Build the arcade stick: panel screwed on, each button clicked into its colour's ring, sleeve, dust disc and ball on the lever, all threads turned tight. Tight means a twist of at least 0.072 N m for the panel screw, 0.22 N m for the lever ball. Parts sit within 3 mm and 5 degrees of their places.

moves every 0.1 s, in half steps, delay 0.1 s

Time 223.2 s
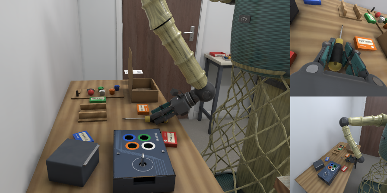C523 R516617475418557508509500600032e498483477

hold
hold
R500496500
R498474502
R490450503498504498496
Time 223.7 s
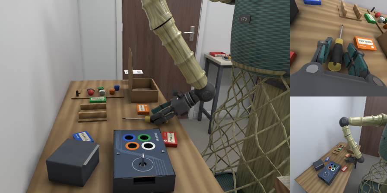C523 R516616475418557508509500600048e498481477

R463438507497514494500e476422550
R435440512495526492500e461412583
R416448521493532489500e459416601
R410454522491536487500e465418605
R409458528491538489500e469432610
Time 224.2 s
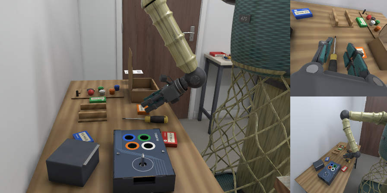C523 R502601478425563520529503596044e490459498

R413464537491538489500e475446608
R415474551493538491500e477460606
R418480561495540492500e482470599
R426488572497540494500e484482593
R431494576496538496500e486494589
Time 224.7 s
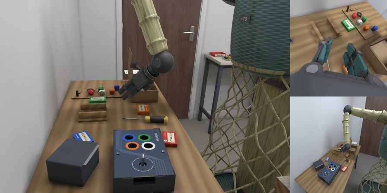C523 R478594491443571540562505578044e484449526

R435498579498538496500e489498583
R437500583499540494500e493498578
R443500585498540496500e495502578
R450498590500540498500e495508578
R462498595502538498500e498508574
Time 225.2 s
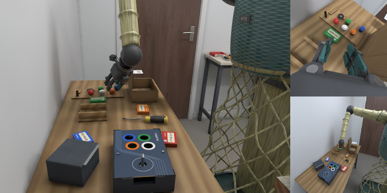C523 R461593513464574556586503551044e481449548

R471500600504540498500e500508570
R485500601504540498500e502510566
R495500600506538499500e505506565
R502504595506534501500e503514554
R501512580506530501500e502518546
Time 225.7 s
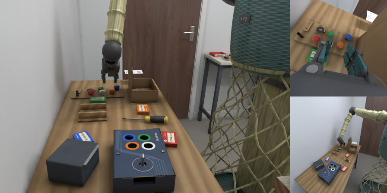C523 R456594540488573568599500517044e482452566

R502526550504520500500e498526526
R500534526504510500500
R501522506
R502506498
R502498498
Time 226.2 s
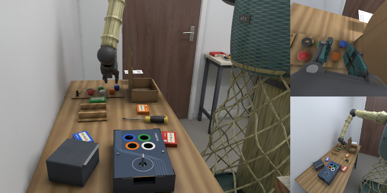C523 R455600550497570571600500504044e481457569

hold
hold
hold
R500500498
hold
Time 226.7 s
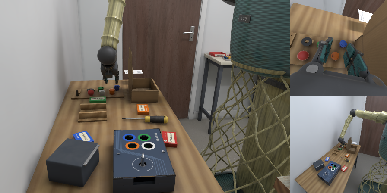C523 R456600550497570571600500504044e481457569

hold
R500500498
hold
hold
hold
R502514500500500500484
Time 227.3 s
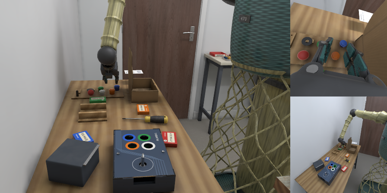C523 R456600550497570571600500504044e481457569

R504532500
R504538502e493532491
R504534502e494530497
R502526502
R502518500
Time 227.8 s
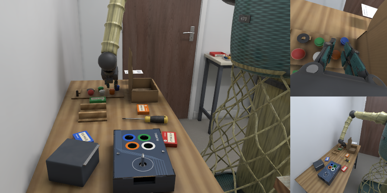C523 R456608550497570571600500504028e479464566

R502510498
R502506498498500500490
hold
R500506500
hold
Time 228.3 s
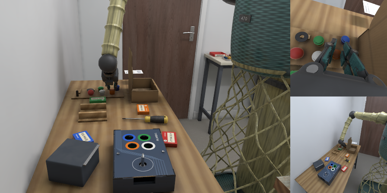C523 R456609550497571571600500504022e479464566

hold
R500506502500498500495
hold
R500506502500500500500
hold
R500502500
R503484494498496498500
R506462482496492498500e507466509
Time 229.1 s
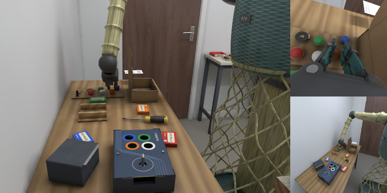C523 R456609550497571571600500504022e480463566

R512448453492480495500e510452505
R519446423489468493500e509450493
R522450408487462491500e509448487
R522454406485460489500e509454485
R524458406485460489500e510456483
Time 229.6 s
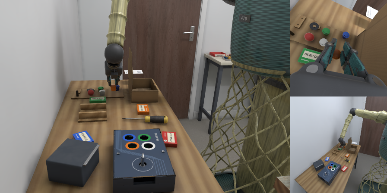C523 R460596533484578561595496530022e482450564

R524460404485460491500e508464477
R524466402489458493500e507470470
R525474398490456495500e503478460
R525484396490456497500e502484450
R525492396492456499500e501490442
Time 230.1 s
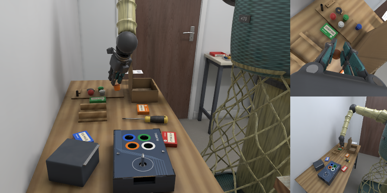C523 R467587507469585543576495565022e484442554

R525498396494458501500e499498436
R525498394494456503500e502498434
R525500394494456503500e504500434
R527500396494456503500e503504438
R527500396494456503500e505502438
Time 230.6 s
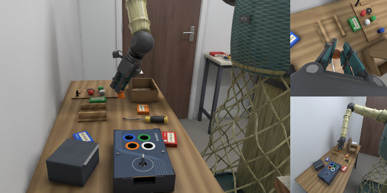C523 R474586478454586522544500590022e484442536

R525500396494456503500e507502438
R525500396496456504500e509502439
R525500394496456506500e509504441
R527500394495456508500e509508443
R527500394495458510500e511508439
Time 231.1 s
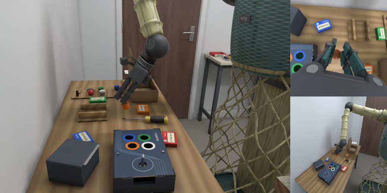C523 R482586450446584498504505600022e487443519

R525500396497458512500e516508433
R525498394499458514500e520508427
R525498394498458518500e522510428
R525498396498460520500e522514430
R522504406498464518500e522518436
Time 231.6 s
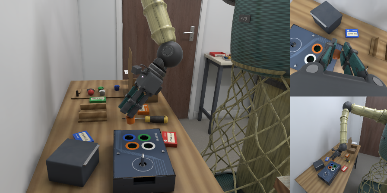C523 R489586421441577475465504594022e493446499

R519512417499468516500e519522443
R513526447499478510500e509532461
R504534474499490506500
R499526492498496502500
hold
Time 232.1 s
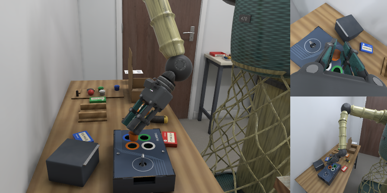C523 R494592406440571462447500584022e496453489

hold
hold
hold
hold
hold
hold
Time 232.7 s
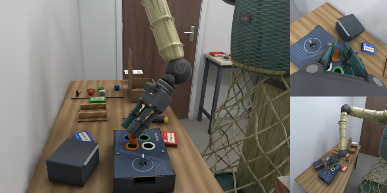C523 R493592406440571462446500584022e495453489

R500500502
hold
hold
hold
R498506500
R496514498
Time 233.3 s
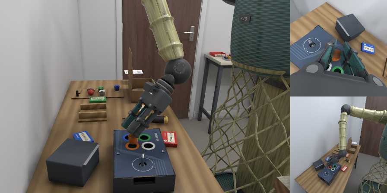C523 R493593406440571462446500584022e495453490

R498524498
R500532500
R502534500
R500534498e494532497
R498536498e494534497
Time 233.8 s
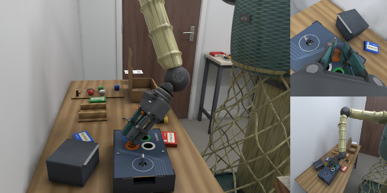C523 R493601406440571462447500584022e495460488

R496534498e496534496
R496536496
R496534496
R496526498
R498514498
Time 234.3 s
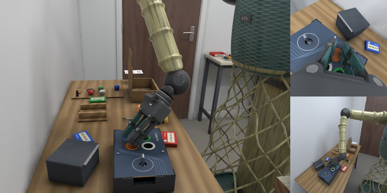C523 R493601406439570462447500585022e495461487

R500504500
R500494500
hold
hold
R502496500500500500510
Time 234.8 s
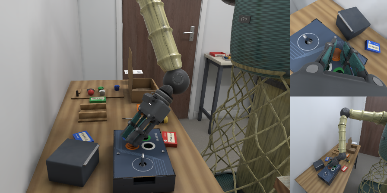C523 R493601406440571462446500584022e495460488

R500494502500500500522
R491478511500506498500e494480518
R480464528501512494500e489466535
R459470557499524488500e481466555
R441488579498534482500e474478570
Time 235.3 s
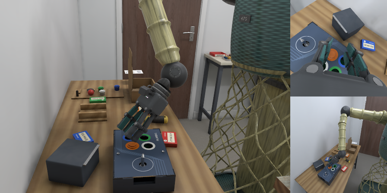C523 R488595412440574468455503589044e492454495

R432498589500540478500e471484580
R432498591500540478500e475484578
R438498591500540480500e480482575
R444498594500542480500e482486575
R450498596502542482500e484488573
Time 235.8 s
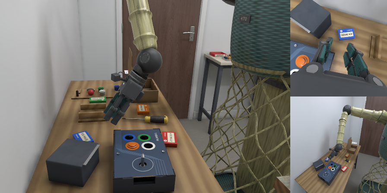C523 R470594437448584488492509599044e486450516

R455498601501542484500e486492573
R463498603503544486500e490488567
R471500606503544488500e492492566
R477500606505544490500e492494566
R479500609507544491500e494496566
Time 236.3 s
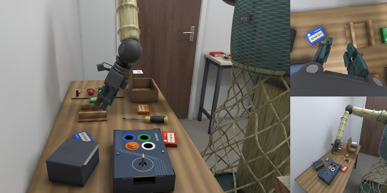C523 R461594465458591509533506594044e482448535

R479500609507544491500e497496562
R481500609507542493500e499496560
R481498609508542497500e499498556
R481500609510544497500e500502552
R481500609512544499500e502500550
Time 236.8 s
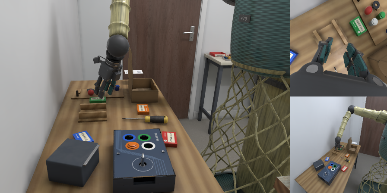C523 R455594494472591529567497574044e482447552

R481498609512544499500e502502546
R487498609514544501500e502504542
R491498610514544503500e503504540
R501500610516542503500e505502541
R509498609518542506500e505500535
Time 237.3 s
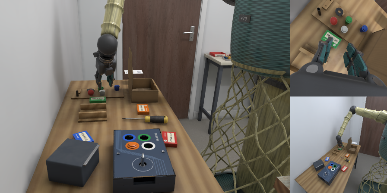C523 R451594524487587548591492540044e483448565

R519498608519542508500e505500533
R523498606519540508500e505500531
R529498605521540508500e505502533
R529498605521538510500e505504533
R528504599519536510500e504506528
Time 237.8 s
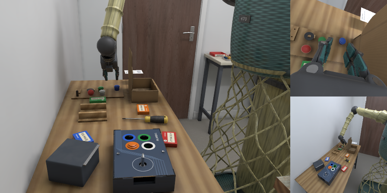C523 R457594553502577564600495502044e484448575

R525510584517532508500e500516520
R517524554512520505500
R508534525506510503500
R503524506
R502508500
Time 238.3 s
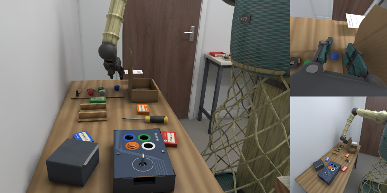C523 R461600567511571570599500485044e483453577

hold
hold
R500500500
hold
R500502498500500500484
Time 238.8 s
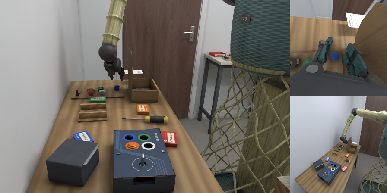C523 R461600567510571570599500485044e483453577

R500514498
R500528498e493526493
R500534498e491532491
R498532498e493526491
R500526498500500500500e495520494
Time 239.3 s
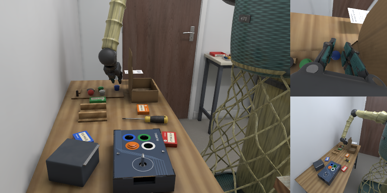C523 R461607566511571570599500485028e482459575

R502518498
hold
hold
R500504500500500500490
hold
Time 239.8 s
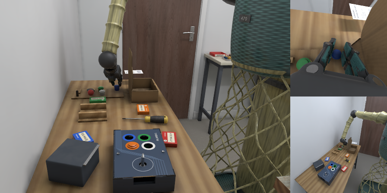C523 R461609566511571570599500485028e481461574

hold
hold
hold
R502504500500500500494
hold
hold
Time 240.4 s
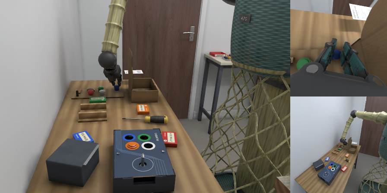C523 R461609566511570570599500485023e481461574

R499482494498496500500
R496462482496492498500
R486452451490480495500e510456503
R476454424485468493500e508458495
R472456409483462492500e507460487
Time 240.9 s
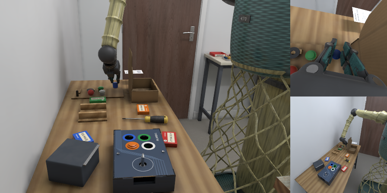C523 R458600557503575566600496500023e483453574

R470458405481460490500e507464487
R472460405481460490500e507466489
R474460405481460492500e507470489
R480464402482458494500e506474482
R487472398486456495500e502480476
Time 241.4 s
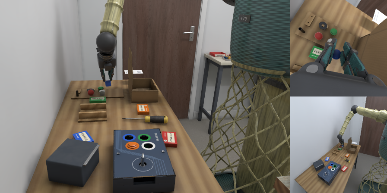C523 R451590531487585550592492538023e485444569

R495480395488456497500e499486464
R503486394488456501500e499486460
R511492395490456503500e498490452
R515496395492456503500e496496448
R519500393494454505500e497496444
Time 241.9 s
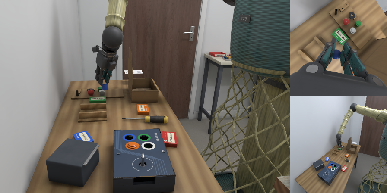C523 R452586502469589533569496572023e484441557

R519500393494454505500e499498444
R519500395494456505500e501496446
R521500395492456503500e500500448
R521500393492456503500e500502450
R521500395494456505500e500506450
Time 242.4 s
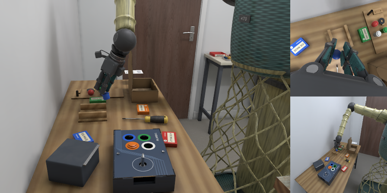C523 R458586474456589512533504594023e484441541

R525500398493456507500e502508450
R531500396495454510500e502508448
R539500401497456512500e505506442
R544500403497456514500e507508438
R552500408499458516500e507512440
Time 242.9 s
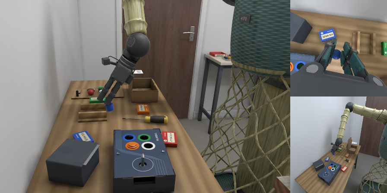C523 R467586446447584489492508599023e486442526

R560498413500458518500e509514437
R565498415500460520500e512514433
R565500417498460522500
R561506423498464520500
R552512434500468518500
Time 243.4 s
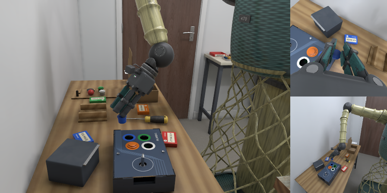C523 R484586424441574468456503590023e490446507

R534526457501478512500e506534458
R518534479499490506500
R504524494
R500508500
hold
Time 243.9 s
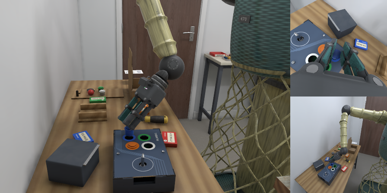C523 R489592418440571462447500585023e490453500

hold
hold
R500512502
R500524502
R500530500
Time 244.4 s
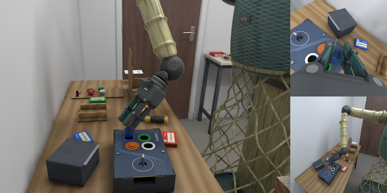C523 R489595418440571462447500585023e490455500

R500530500
R500530500
R500532500
R498532498e494532497
R496534498e494534499
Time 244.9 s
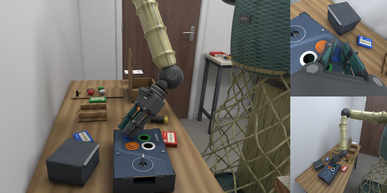C523 R489601418440570462447500585023e489461498

R496536498
R496534498
R496524498
R498514498
R500504500
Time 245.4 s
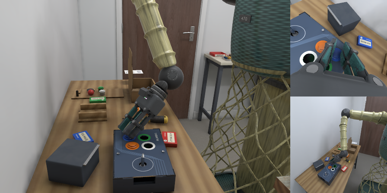C523 R489601418440570462447500585023e489461498

R500494500
hold
R502492500
hold
hold
R502496500500498500510
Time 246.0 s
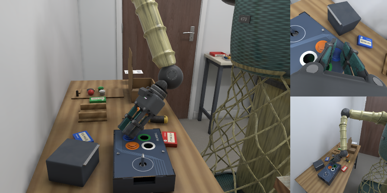C523 R489601418440571462447500585023e489460498

R500494502500500500521
R497478516500506498500
R489466535500514496500e495468530
R476474564501524494500e488472547
R466490591503536492500e483484557
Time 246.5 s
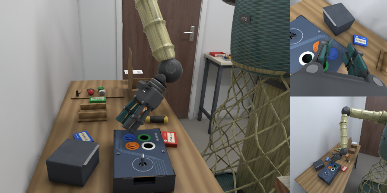C523 R486595426439572468455501589044e488455504

R463498605503540490500e483490561
R463502605501542490500e482492565
R463500603501542490500e484492567
R465500603503542490500e486492567
R463498605503542490500e488490569
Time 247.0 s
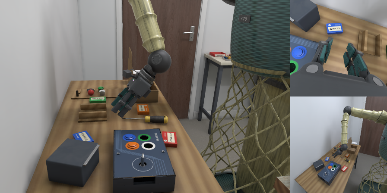C523 R476595454438578493492503600044e483452523

R463500605503542490500e490490571
R463500605503542492500e492492570
R463500603503542494500e494496568
R463498603504542496500e497496564
R465498603506542499500e497500560
